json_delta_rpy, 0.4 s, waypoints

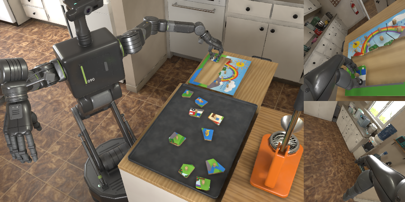R 528 -348 461, 0 0 -100, 92 -39 0, 96, tips 15 -12 123, 21 106 124, 4 106 125, -13 107 122, -28 104 102. L 18 803 8, -1 5 -100, -67 -74 -3, 18, tips 15 -29 124, 24 -62 126, 6 -63 126, -10 -42 59, -22 -41 53. Base. Camera 1195 -278 1102, -66 32 -68, 51 86 -8

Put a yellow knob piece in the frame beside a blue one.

{"right": {"position": {"x": 0.0, "y": -0.2, "z": -0.1}, "rotation": {"roll": 0.1, "pitch": 0.1, "yaw": 0.0}}, "left": {"position": {"x": 27.5, "y": -33.5, "z": 37.6}, "rotation": {"roll": -0.7, "pitch": 0.2, "yaw": -10.0}, "grip": 0.28, "thumb": {"thumb_x": 0.0, "thumb_y": 3.5, "thumb_z": 0.0}, "index": {"index_x": 0.0, "index_y": -6.1, "index_z": 0.1}, "middle": {"middle_x": 0.0, "middle_y": -5.1, "middle_z": 0.1}, "ring": {"ring_x": 0.0, "ring_y": 0.3, "ring_z": 4.9}, "little": {"little_x": -0.1, "little_y": 0.2, "little_z": 4.1}}, "base": {"forward": 0.1, "left": 0.0, "turn_left": 0.0}}
